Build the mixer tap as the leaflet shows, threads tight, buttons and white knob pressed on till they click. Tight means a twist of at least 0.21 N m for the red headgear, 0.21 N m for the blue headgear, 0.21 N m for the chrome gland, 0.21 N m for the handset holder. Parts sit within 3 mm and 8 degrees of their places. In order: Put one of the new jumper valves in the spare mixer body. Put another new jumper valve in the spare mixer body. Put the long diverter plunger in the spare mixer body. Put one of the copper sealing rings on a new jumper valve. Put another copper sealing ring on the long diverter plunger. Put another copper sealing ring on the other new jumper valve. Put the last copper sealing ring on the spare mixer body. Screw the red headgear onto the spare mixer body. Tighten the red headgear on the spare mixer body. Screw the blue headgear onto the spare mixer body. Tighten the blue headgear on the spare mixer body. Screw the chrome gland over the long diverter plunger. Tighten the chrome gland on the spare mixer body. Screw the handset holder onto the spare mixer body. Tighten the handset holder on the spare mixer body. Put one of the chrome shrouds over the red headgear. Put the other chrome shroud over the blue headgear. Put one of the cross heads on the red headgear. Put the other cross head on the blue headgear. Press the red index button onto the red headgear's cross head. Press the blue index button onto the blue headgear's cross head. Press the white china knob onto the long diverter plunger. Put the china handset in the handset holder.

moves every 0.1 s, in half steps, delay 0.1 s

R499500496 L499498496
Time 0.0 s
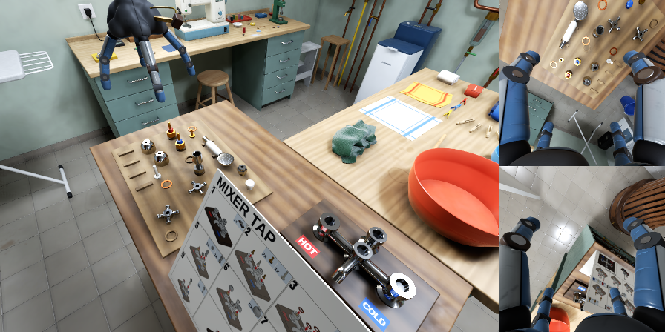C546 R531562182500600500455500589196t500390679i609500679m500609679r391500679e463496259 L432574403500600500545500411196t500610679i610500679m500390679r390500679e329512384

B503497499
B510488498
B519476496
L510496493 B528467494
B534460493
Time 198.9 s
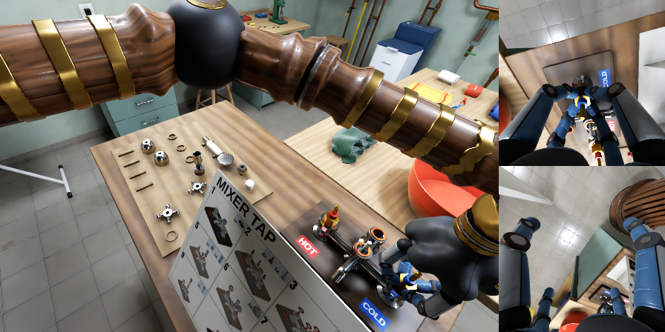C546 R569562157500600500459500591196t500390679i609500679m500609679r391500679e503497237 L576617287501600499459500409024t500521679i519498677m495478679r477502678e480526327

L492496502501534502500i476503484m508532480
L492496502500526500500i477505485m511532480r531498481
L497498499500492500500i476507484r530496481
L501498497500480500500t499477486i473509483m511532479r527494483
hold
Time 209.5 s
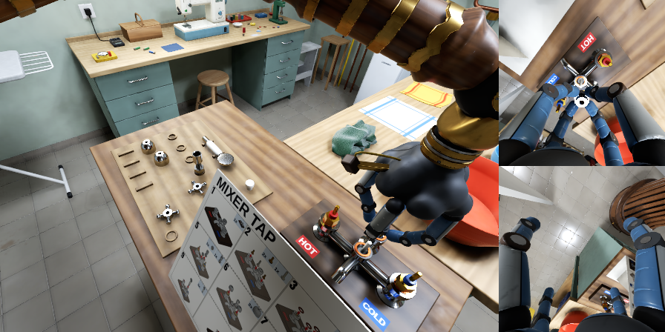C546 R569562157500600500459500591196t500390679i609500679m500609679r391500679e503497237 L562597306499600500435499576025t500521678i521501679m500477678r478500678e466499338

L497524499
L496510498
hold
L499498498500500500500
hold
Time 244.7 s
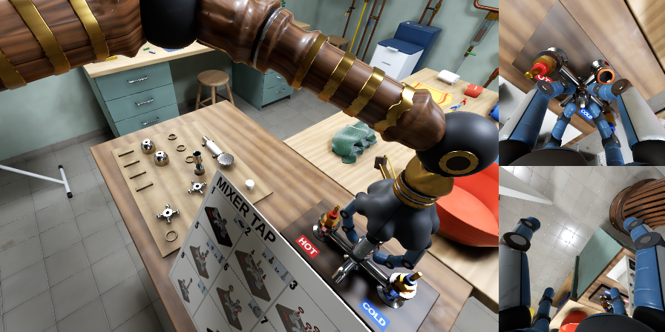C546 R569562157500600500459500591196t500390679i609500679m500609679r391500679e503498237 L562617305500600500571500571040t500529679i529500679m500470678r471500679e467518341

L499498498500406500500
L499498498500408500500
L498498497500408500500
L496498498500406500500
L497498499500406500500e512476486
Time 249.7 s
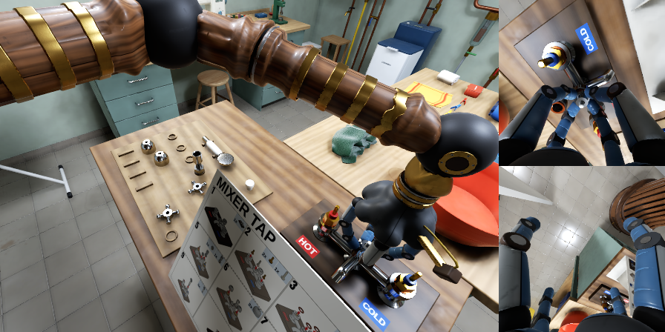C546 R569562157500600500459500591196t500390679i609500679m500609679r391500679e503497237 L562617305500600499437499422022t500521678i520494678m496479678r479506678e466526342

L497496499502536499500i469520479m509528483r531481479
L497498499500490500500
Li469523479m511528483r531478479
hold
hold
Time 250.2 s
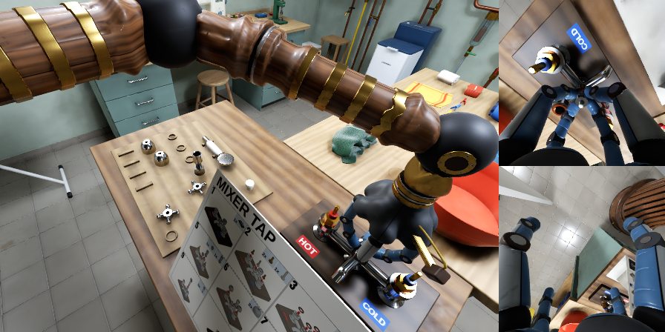C546 R569562157500600500459500591196t500390679i609500679m500609679r391500679e503497237 L562617305500600499430500428022t500521678i521494678m497479678r479505678e466526342

hold
L498498497500500500500t500487493i477513487m504519490r522487487
L498498497500498500500t500497499i495504498m501505498r505496498
L499498498501498502500t500501500i501500500m500499500r499500500
L499496498501498502500t500501500m500499500r499500500
L498484497t500502499i501500499m500499499r498499499
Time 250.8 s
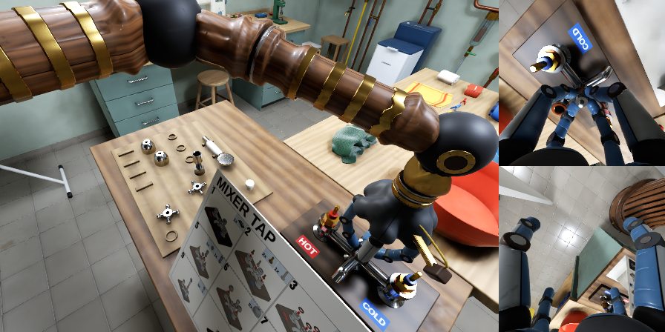C546 R569562157500600500459500591196t500390679i609500679m500609679r391500679e503497237 L562617305500600499432500426025t500522679i523494679m497478679r478505679e466526342

L498468497500500500500t500502499i502501499m500498499r498499499
L496448500500496500500t500507500i507502500m501493500r493498500
L488436507500488500500i507504501m502493501r493497501
L466434520500474500500i505504501m502495501r495496501
L442442536500460500500i502503500m502498500
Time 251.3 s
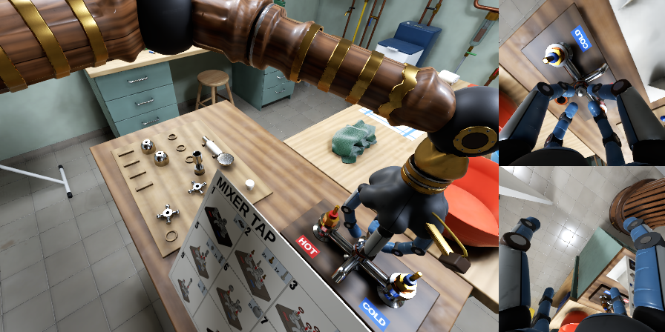C546 R569562157500600500459500591196t500390679i609500679m500609679r391500679e503497237 L561607306500600499436500423038t500529678i529496679m498472679r472503678e464520344

L427454550500454500500i501502500
L420466554498454501500
L417476556499454503500
L417484556499452503500
L417488556499452503500
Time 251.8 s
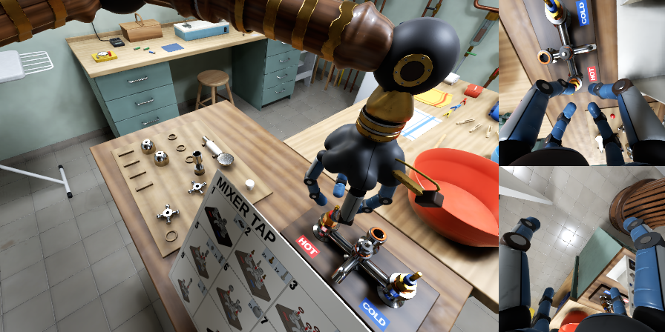C546 R569562157500600500459500591196t500390679i609500679m500609679r391500679e504497237 L541595320501600500473500404041t500530678i531499679m500470679r470501679e444511356

L417490556499454503500
L417494556501454502500
L415496557501454502500
L414500555498454501500
L416504554498454501500
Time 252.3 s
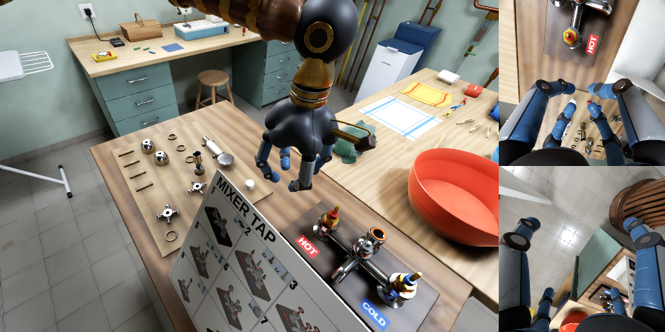C546 R569562157500600500459500591196t500390679i609500679m500609679r391500679e504497237 L518594336500600500519500402041t500530678i531500679m500470679r470501679e419506364

L417506556501454502500
L419508555501454502500
L419512555501454502500
L419516555501454502500
L419518555500454500500
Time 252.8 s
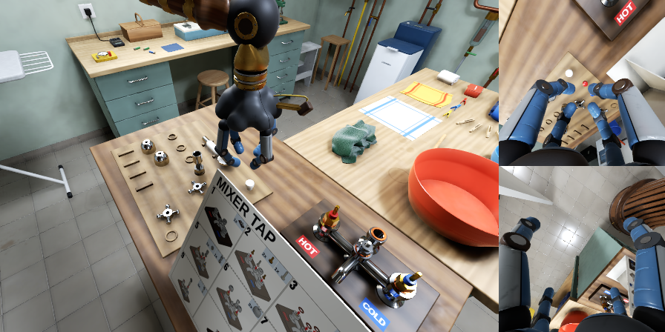C546 R569562157500600500459500591196t500390679i609500679m500609679r391500679e504497237 L495596353500600500560500420041t500530678i531500679m500470679r470501679e394504367

L418520553500454500500
L419522552500454500500
L421524551501454502500
L428524547501454502500e447514492
L437522542501454502500e449520493
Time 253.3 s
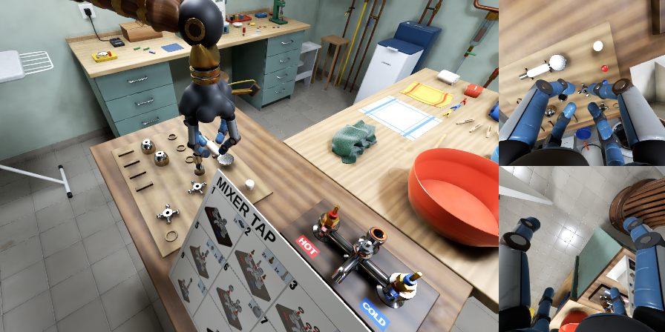C546 R569562157500600500459500591196t500390679i609500679m500609679r391500679e504497237 L473603369500600500589500455041t500530678i531500679m500470679r470501679e372505365

L448522533500454500500e464514494
L461524525500458500500
L479522512501476502500
L495520499
L500512496
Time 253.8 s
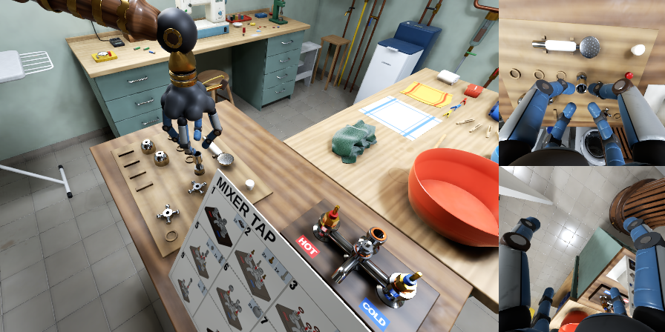C546 R569562157500600500459500591196t500390679i609500679m500609679r391500679e504497237 L460610377500600499600500492041t500530678i531500679m500470679r470501679e361508363

L501502497502500499500
hold
L498496497
hold
hold
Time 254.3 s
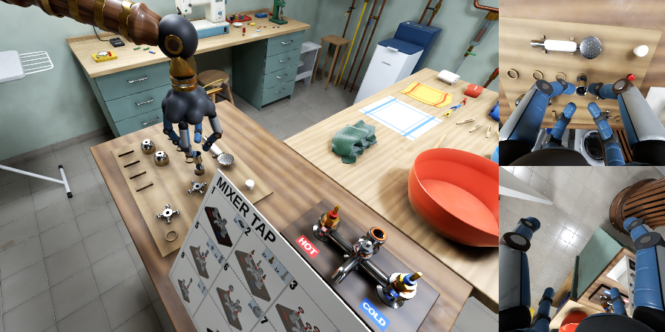C546 R569562157500600500459500591196t500390679i609500679m500609679r391500679e504497237 L460612377500600500600500492041t500530678i531500679m500470679r470501679e362509364

L499510498t500499500i497500499m500502499r502499499
L499522498t500496498i492500497m500507497r507499497
L499532498t500499500i498500499m500501499r502500499
L499536498t500501501i502500501m500498501r498500501
L499534498
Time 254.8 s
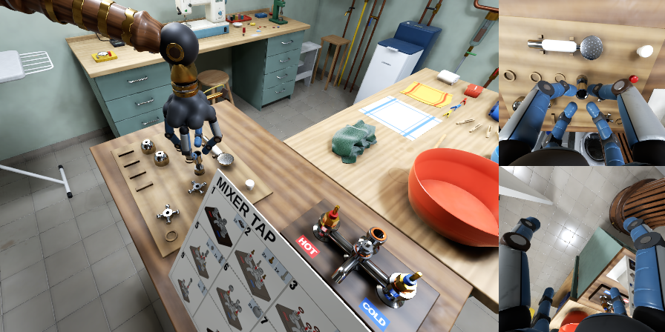C546 R569562157500600500459500591196t500390679i609500679m500609679r391500679e504497237 L460617378500600500600500492035t500528677i526500677m500474677r474500677e362512364

L499528498
L498518497
L498510497
L498504497
hold
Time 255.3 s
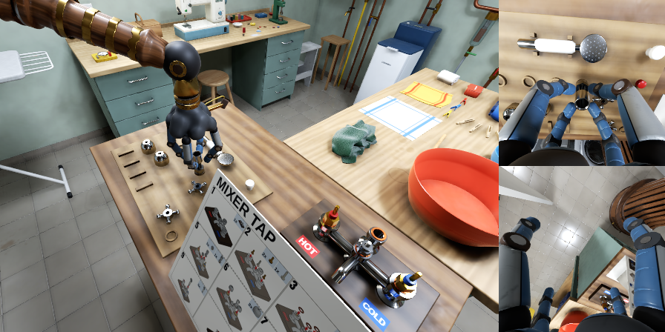C546 R569562157500600500459500591196t500390679i609500679m500609679r391500679e504497237 L460624378500600500600500492040t500530679i529500679m500470678r471500679e363516365

hold
L499498498500498500500t500497500i497500500m500502500r502500500
L499498498500496500500t500495500i495500500m500504500r504500500
L499498498500500500500t500495500r504500500
Lt500495500i495500500m500504500r505500500
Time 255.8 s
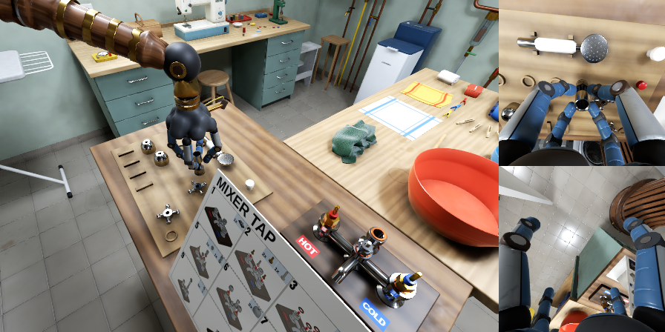C546 R569562157500600500459500591196t500390679i609500679m500609679r391500679e504497237 L460624378500600500600500493034t500526679i526500679m500473679r473500679e363516365

L500496496t500495500i495500500m500504500r505500500
L500496496500498500500t500495500i495500500m500504500r505500500
L499498498500500500500t500495500i494501500m500504500r505500500
L499496498t500500499i499501499m500502500r500500499
L498484497t500495497i492501496m500506497r507500496
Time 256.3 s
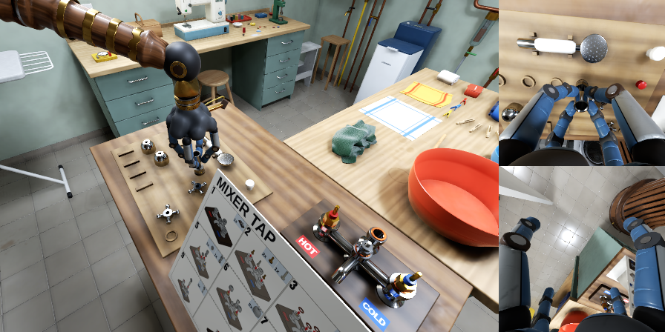C546 R569562157500600500459500591196t500390679i609500679m500609679r391500679e504497237 L461624378500600500600500492024t500521680i521500680m500477679r478500680e363516365

L500468496500494500500t500490495i486500492m500513493r514500493
L514450489500476500500t500487493i481500489m500517490r518500490
L530440480500458500500r517500491
L552440469501452502500
L571444458500452500500
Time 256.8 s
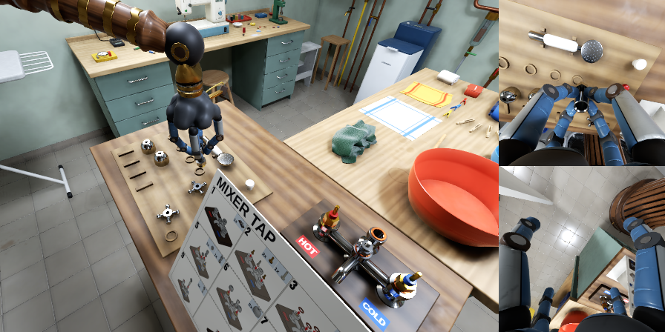C546 R569562157500600500459500591196t500390679i609500679m500609679r391500679e504497237 L465613375500600500599500515022t500519678i520499679m500478678r479500678e365510365

L577448454500452500500
L580452455500452500500
L581454452500452500500
L581454452500452500500
L582458449500452500500
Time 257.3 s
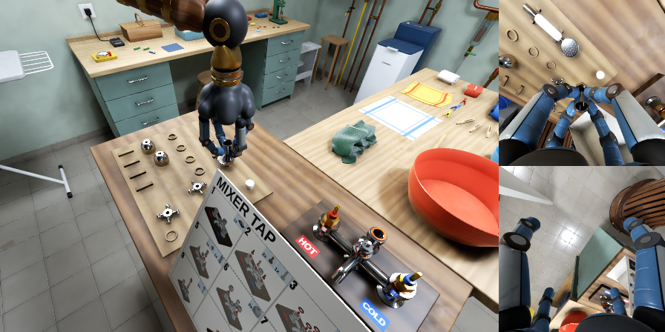C546 R569562157500600500459500591196t500390679i609500679m500609679r391500679e504497237 L488600363500600500581500558022t500519678i520499678m499478678r479500678e385502367

L583460451500452500500e587486495
L584462450500452500500e588492492
L584464450502452499500
L584468450502452499500
L585472447499452498500
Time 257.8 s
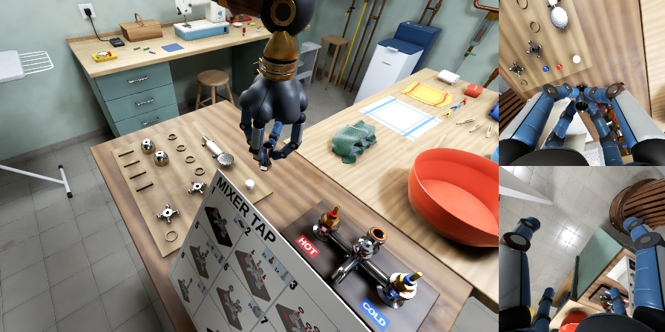C546 R569562157500600500459500591196t500390679i609500679m500609679r391500679e504497237 L512590350499600500545500589022t500519678i520499678m499478678r479500678e408497364

L586474449499452498500
L586476449502452499500
L588480448502452499500
L590482447499452498500
L588486448499452498500
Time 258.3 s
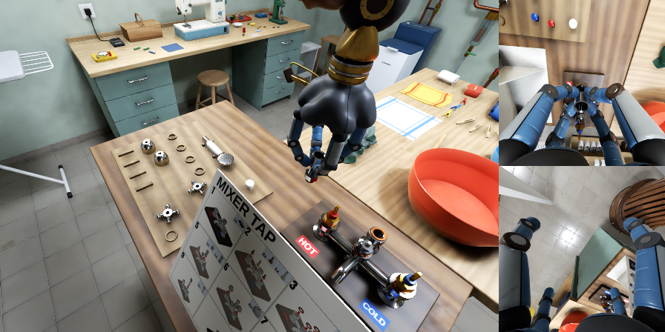C546 R569562157500600500459500591196t500390679i609500679m500609679r391500679e504497237 L537584336499600500500500600022t500519678i520499678m499478678r479500678e433493356

L585490447502452499500
L587492446502452499500
L588496445502452499500
L588508448502452499500
L583518451501454497500
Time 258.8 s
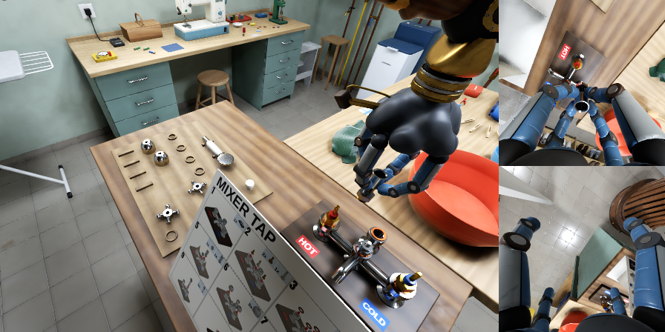C546 R569562157500600500459500591196t500390679i609500679m500609679r391500679e503497237 L562583322499600499454500589022t500519678i520499678m499478678r479500678e458494343

L560538464501454497500
L535556477502452499500
L514560489501452497500
L502552496502458496500
L496540500501476497500i483501491m502516492
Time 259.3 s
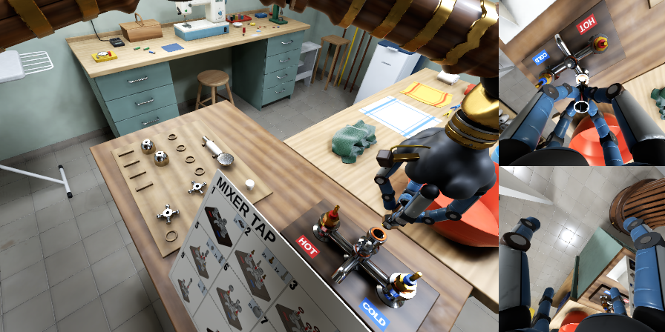C546 R569562157500600500459500591196t500390679i609500679m500609679r391500679e503497237 L575596315499600500419500559022t500519678i520499678m499478678r479500678e473502332

L495526499
L497512499
hold
hold
hold
hold
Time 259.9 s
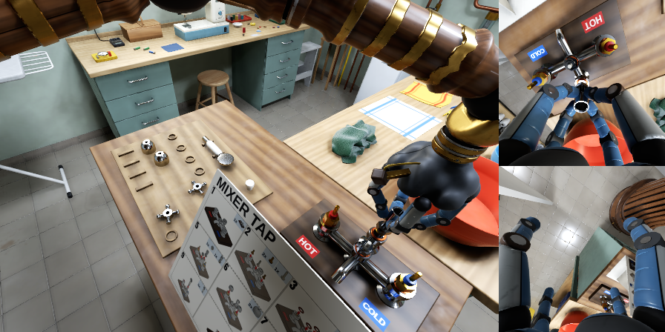C546 R569562157500600500459500591196t500390679i609500679m500609679r391500679e503497237 L574602315500600500415500553022t500519678i520499679m500478678r479500678e474505332

hold
L496502498501498502500
L495506499
L495508499
L497508499
L496508498
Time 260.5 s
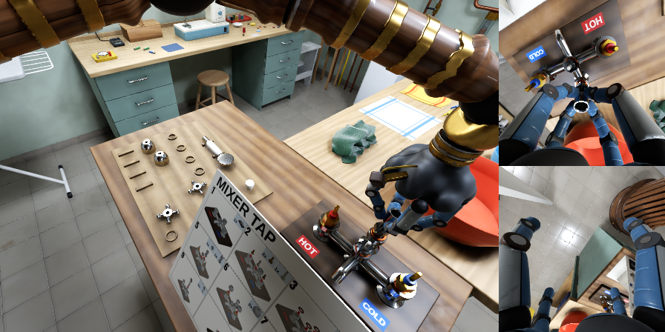C546 R569562157500600500459500591196t500390679i609500679m500609679r391500679e503497237 L574604315499600500415499553022t500519678i520499679m500478678r479500678e474506332

L496506498
L499504498
L499502498
Lt500489494m500517491
hold
hold
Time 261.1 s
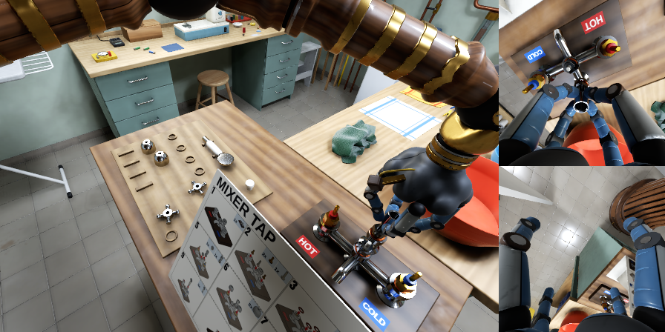C546 R569562157500600500459500591196t500390679i609500679m500609679r391500679e503497237 L574605315499600500415499553022t500519678i520499679m500478678r479500678e474507332

L499502498502518499500
L498502497500538500500t500491495i484501492m501515492r515500492
L496500498500560500500i485501492m501514492
L497502499500582500500t500492496i486501493m501514493r514500493
L496498498500592500500m501513494
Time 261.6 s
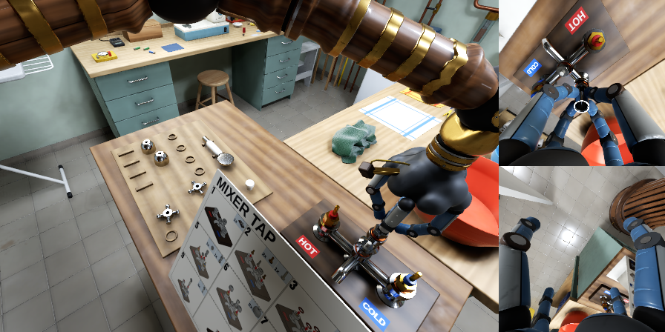C546 R569562157500600500459500591196t500390679i609500679m500609679r391500679e503497237 L574606315500600500439500579022t500520678i520499679m499478678r479500678e474508333

L496498498500592500500i487501493m501512494r513499494
L496500498500592500500m502512494
L496500498500592500500
L496500498500592500500
L496500498500592500500
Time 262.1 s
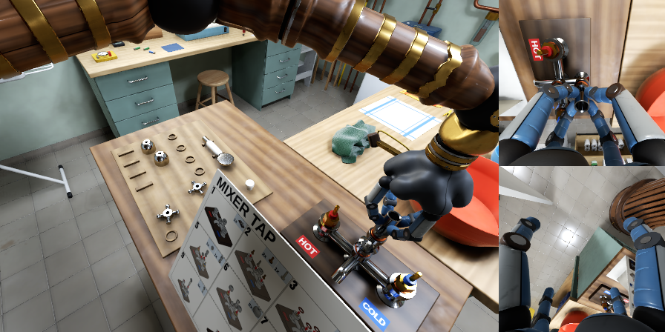C546 R569562157500600500459500591196t500390679i609500679m500609679r391500679e503497237 L574606315500600500524500597022t500520679i520500679m499478678r478501679e473512334

L496500498500592500500
L496500498501592502500
L495500496501592502500
L494500497500592500500
L495500499500592500500
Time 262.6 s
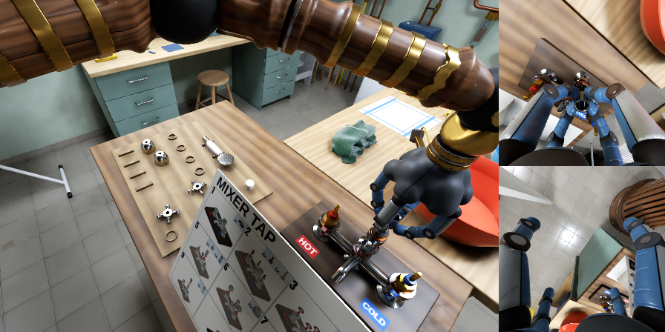C546 R569562157500600500459500591196t500390679i609500679m500609679r391500679e503497237 L574606315500600500591500542022t500520679i520500679m500479678r479501678e473515335

L495500499500592500500m502510495
L495500499500592500500
L495500499501592502500
L495500499501592502500
L495500499500592500500
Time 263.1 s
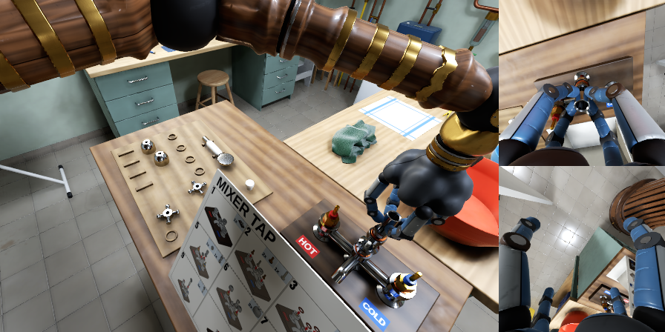C546 R569562157500600500459500591196t500390679i609500679m500609679r391500679e503497237 L574606315500600500589500455022t500521679i521501679m500479678r479501678e472517336

L495500499500592500500
L495500499500594500500
L495500499500592500500
L496500500501592502500m499510495r511499494
L496500500501592502500
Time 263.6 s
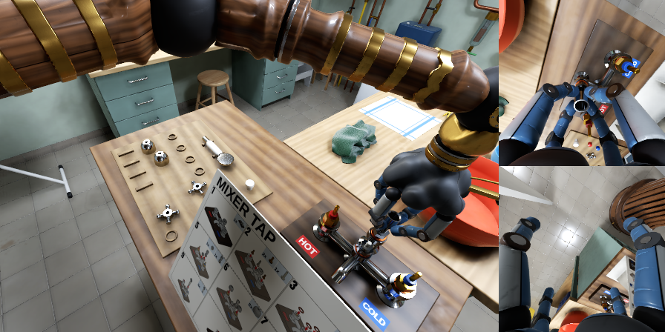C546 R569562157500600500459500591196t500390679i609500679m500609679r391500679e503497237 L574606315500600500520500402022t500521679i521501679m501479678r480500678e472519336

L495500499500592500500
L495500499500592500500
L496500500501592502500
L496498500501592502500
L496498500500592500500
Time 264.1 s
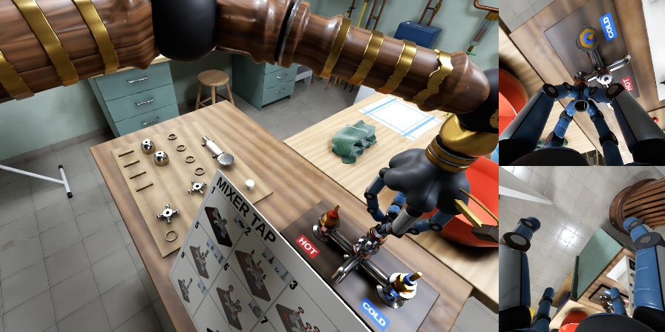C546 R569562157500600500459500591196t500390679i609500679m500609679r391500679e503497237 L574606315500600500443500418022t500520679i521500679m501478678r480500678e472521336

L496500500500592500500
L496500500500592500500
L497498499501592502500
L497498499501570502500
L497500499500532500500
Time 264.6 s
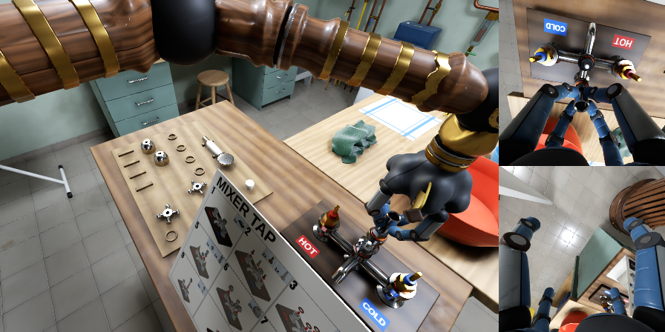C546 R569562157500600500459500591196t500390679i609500679m500609679r391500679e503497237 L574606315500600500400500500022t500519679i521499679m500478678r479500678e472522337

hold
hold
L497500499501496502500t500493497i489501495m500509496r509501496
L497500499501490502500t500498499i496500499m500503499r503500499
L497500499500458500500t500501500i501500500m500499500r499500500
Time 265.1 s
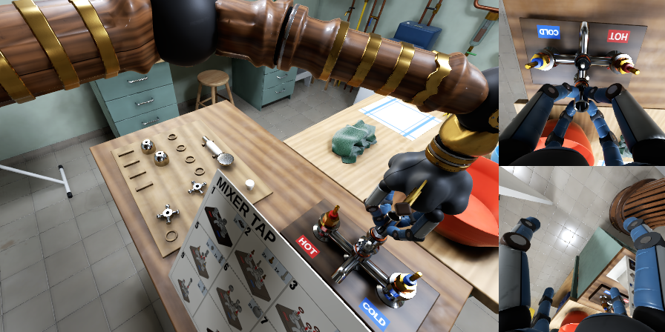C546 R569562157500600500459500591196t500390679i609500679m500609679r391500679e503497237 L574606315500600500400500506022t500520679i521500679m500478678r479500678e472523337

L497500499500424500500t500501500r499500500
L497500499500410500500t500502500i502500500m499498500r498500500
L498498497500408500500t500502500m499498500r497500500
L498496497502410499500t500505500i504499499m499496500r496500500
L499496498502410499500
